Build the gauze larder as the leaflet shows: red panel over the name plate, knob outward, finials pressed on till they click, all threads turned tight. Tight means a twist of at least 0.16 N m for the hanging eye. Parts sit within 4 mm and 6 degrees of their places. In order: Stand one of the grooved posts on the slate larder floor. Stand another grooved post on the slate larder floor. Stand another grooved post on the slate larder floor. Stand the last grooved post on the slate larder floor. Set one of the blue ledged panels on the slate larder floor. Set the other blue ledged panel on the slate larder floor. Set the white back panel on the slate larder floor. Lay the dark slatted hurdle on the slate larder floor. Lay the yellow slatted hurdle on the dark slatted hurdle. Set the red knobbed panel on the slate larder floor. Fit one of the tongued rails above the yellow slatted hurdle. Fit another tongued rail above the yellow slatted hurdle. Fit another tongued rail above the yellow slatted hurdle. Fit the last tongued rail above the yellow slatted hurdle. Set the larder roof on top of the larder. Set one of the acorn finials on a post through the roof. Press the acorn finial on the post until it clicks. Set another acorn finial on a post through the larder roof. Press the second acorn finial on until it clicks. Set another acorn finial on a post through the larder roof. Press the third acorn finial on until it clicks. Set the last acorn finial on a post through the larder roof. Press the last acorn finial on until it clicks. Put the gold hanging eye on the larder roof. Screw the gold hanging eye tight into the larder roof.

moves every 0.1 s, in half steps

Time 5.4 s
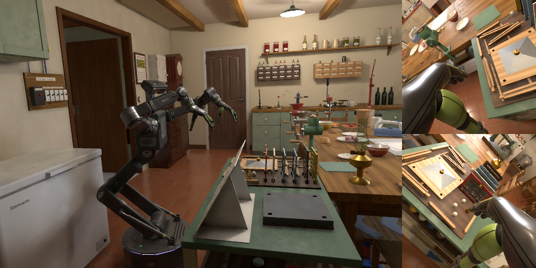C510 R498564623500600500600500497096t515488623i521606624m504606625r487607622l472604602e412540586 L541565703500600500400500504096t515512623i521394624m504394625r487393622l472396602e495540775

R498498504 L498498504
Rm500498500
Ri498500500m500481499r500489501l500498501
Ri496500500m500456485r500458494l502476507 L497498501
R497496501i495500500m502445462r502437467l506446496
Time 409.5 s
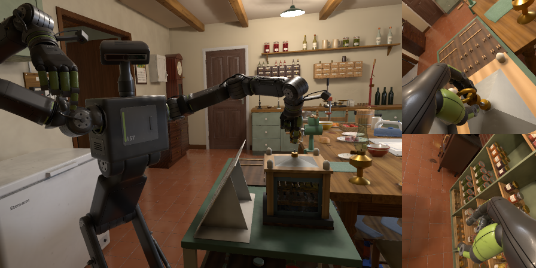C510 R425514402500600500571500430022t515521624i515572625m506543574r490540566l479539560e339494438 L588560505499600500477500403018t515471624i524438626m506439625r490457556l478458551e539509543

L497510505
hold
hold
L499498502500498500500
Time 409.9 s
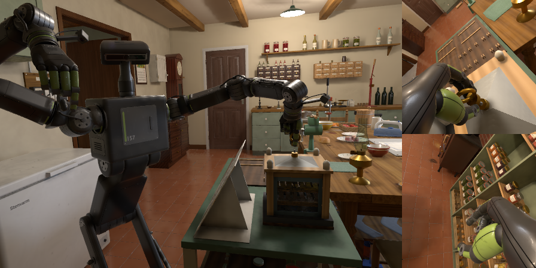C510 R425514402500600500571500430022t515521624i515572625m506543574r490540566l479539560e338494438 L588563505499600500477500403018t515471624i524438626m506439625r490457556l478458551e540509544

hold
L499502502
L497508501499500497500
L496514498500500496500
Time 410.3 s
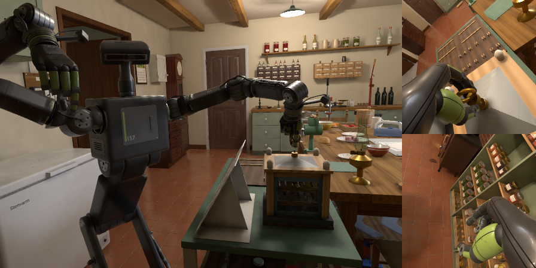C510 R425514402500600500571500430022t515521624i515572625m506543574r490540566l479539560e339494438 L588564505500600500477500403018t515471624i524438626m506439625r490457556l478458551e540510544

L496514500500500496500
L497510501
L499510502
L501508503
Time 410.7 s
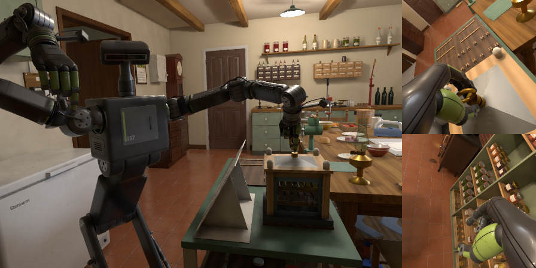C510 R425514402500600500571500430022t515521624i515572625m506543574r490540566l479539560e339494438 L588567504502600500478500403018t515471624i524438626m506439625r490457556l478458551e540511544

hold
Lt503486496m500504498
L499498502
hold
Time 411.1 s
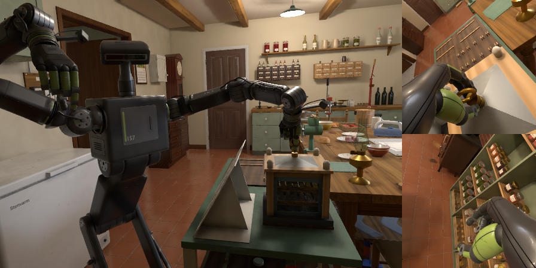C510 R425514402500600500571500430022t515521624i515572625m506543574r490540566l479539560e339494438 L588568504502600500477500403018t515471624i524438626m506439625r490457556l478458551e540512544

hold
hold
L497498505
hold
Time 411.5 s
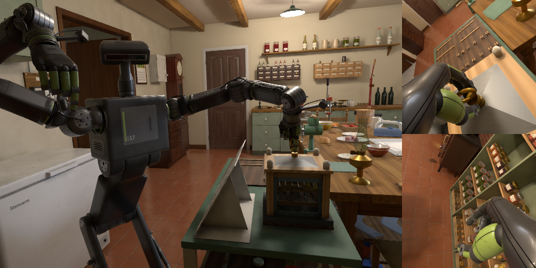C510 R425514402500600500571500430022t515521624i515572625m506543574r490540566l479539560e339494438 L588568504502600500477500403018t516471624i524438626m506439625r490457556l478458551e541512544

hold
hold
L498500504t501487496i498510497m500504499
L498504504
hold
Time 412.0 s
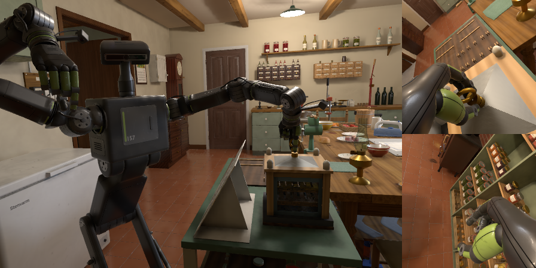C510 R425514402500600500571500430022t515521624i515572625m506543574r490540566l479539560e339494438 L587569505502600500478500403018t516471624i524438626m506439625r490457556l478458551e541512544

hold
hold
L501498503500534500500t501484496e501484523
L503496504500568500500t501483495i498510497m500505498
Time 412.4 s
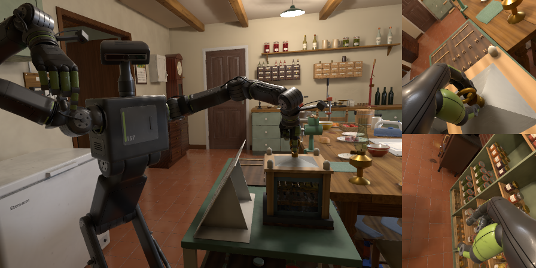C510 R425514402500600500571500430022t515521624i515572625m506543574r490540566l479539560e339494438 L588569505502600500462501408018t516471624i524438626m506439625r490457556l478458551e541511546

L502496505500592500500
L502498505499604502500e504484595
L500498504499610502500e505506607
L501498503497612501500
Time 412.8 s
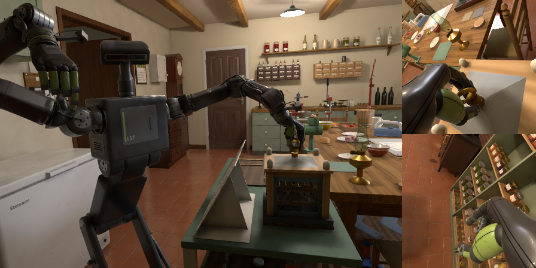C510 R425514402500600500571500430022t515521624i515572625m506543574r490540566l479539560e339494438 L588569505501600499413500451017t516471624i523438626m506440625r490457556l478458551e542508566

L502498501497612501500
L502498501498610499500
L502498501498606499500e487528579
L500498500498598499500
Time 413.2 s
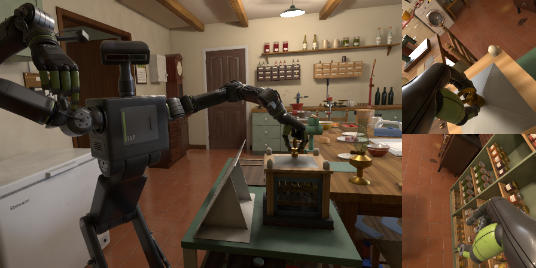C510 R425514403500600500571500430022t515521624i515572625m506543574r490540566l479539560e339494438 L588569505500600499407500538017t516471624i523438626m506440625r490457556l478458551e540514586

L500498500497590501500t499484495m500504498
L500498500499584502500
L500498500499582502500
L500498500498580499500
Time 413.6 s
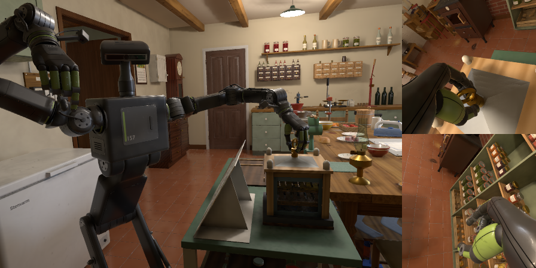C510 R425514403500600500571500430022t515521624i515572625m506543574r490540566l479539560e339494438 L588569505498600499441500580017t515471624i523438626m506439625r490457556l478458551e539519592

L500498500498580499500e513530480
L500496500500582500500e517536464
L500496500500592500500e524540438
L498498499500602500500
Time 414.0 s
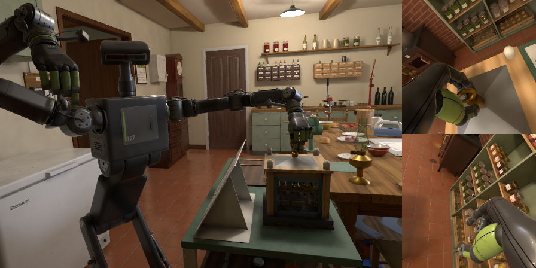C510 R425514403500600500571500430022t515521624i515572625m506543574r490540566l479539560e339494438 L589569504498600500508500600017t515471624i523438626m506439625r490457556l478458551e543526585

L496498500498598499500
L496496500500584500500
L496496500500552500500
L496496500500522500500
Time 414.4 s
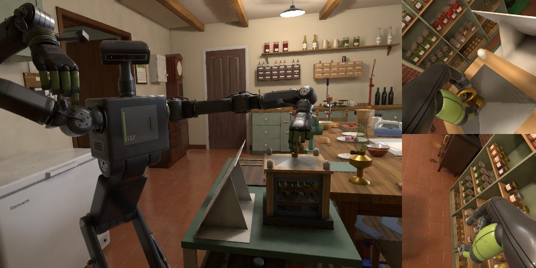C510 R425514402500600500571500430022t515521624i515572625m506543574r490540566l479539560e339494438 L588569504498600499554502584017t515471624i523438626m506439625r490457556l478458551e546528566

hold
L498496504503500499500
Lm500504499
hold
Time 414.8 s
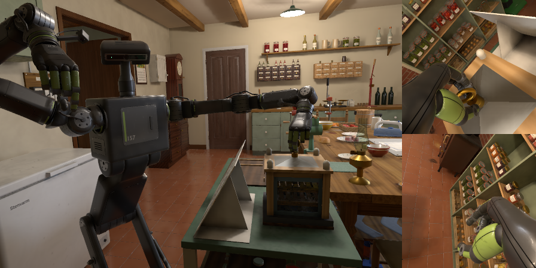C510 R425514403500600500571500430022t515521624i515572625m506543574r490540566l479539560e338494438 L588569504498600500555501584018t515471624i523438626m506439625r490457556l478458551e546528565

Lt500487497i499509497m500504499
L496498503t500495499i500503499m500502499
L495498504500498500500t500501500i500499500m500499500
L495498504500496500500t500503500i500497500m500497500
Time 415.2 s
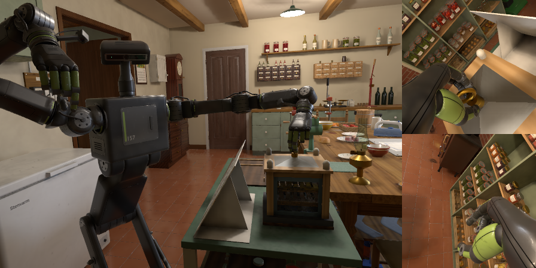C510 R425514402500600500571500430022t515521624i515572625m506543574r490540566l479539560e339494438 L588569504498600500554501584020t515472625i524436626m506438625r490457556l478458551e546528566

L496498503500490500500t500504500i499495500m500495500
L498498504500468500500t500509500i500489500m500489500r500502503l500501501
L497498505500440500500t500506500i500492500r500502506l501502505
L497498505500418500500t500503500m500494500r500501505l500502504e483496595
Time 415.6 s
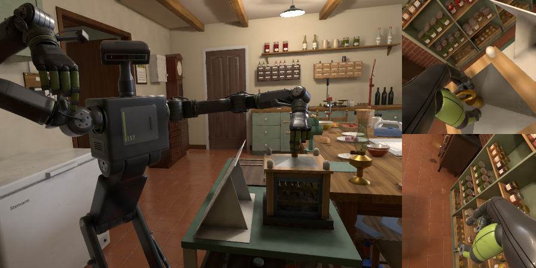C510 R425514402500600500571500430022t515521624i515572625m506543574r490540566l479539560e339494438 L588569505498600500525500597038t515480625i524427626m506427625r490459560l478460554e545529576

L496498503500408500500m500499500r500500503l501501506
L497498501498406499500r500500502
L498498499499410497500r500500502l501501504
L496498498500414500500r500500502l500500502
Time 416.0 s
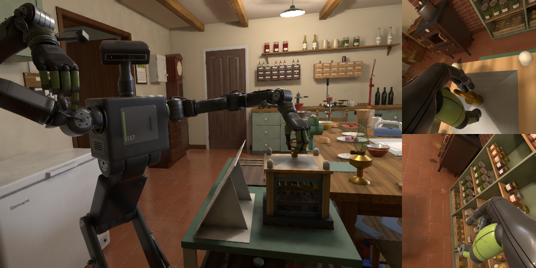C510 R425514403500600500571500430022t515521624i515572625m506543574r490540566l479539560e339494438 L588569505499600499460500591037t515479625i524427626m506427625r490459563l479461559e541527591

L496496498500414500500r500500502e493482514
L498496499498412499500r500500502
L499496502498410499500
L499498502500402500500r500500501e514498460
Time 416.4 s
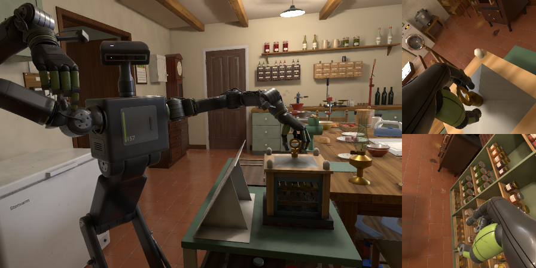C510 R425514402500600500571500430022t515521624i515572625m506543574r490540566l479539560e339494438 L588569505499600498417500556037t515479625i524427626m506427625r490459565l478461559e540524592

L500498500501394498500
L501498498501390498500
L500498500502388501500e518478403
L499498502502386501500
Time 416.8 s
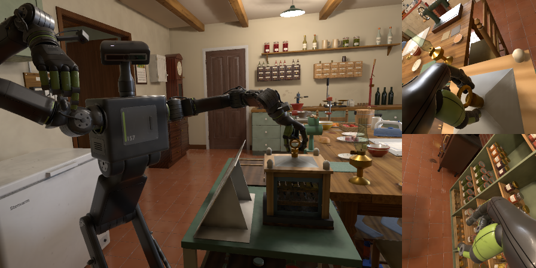C510 R425514402500600500571500430022t515521624i515572625m506543574r490540566l479539560e339494438 L588569504501600498405500470037t515479625i524427626m506427625r490459565l478461559e544522576

L499496502502388501500e506484390
L496500503502388501500e498480388
L496500503502392501500e487466391
L497498501502406501500e480466401
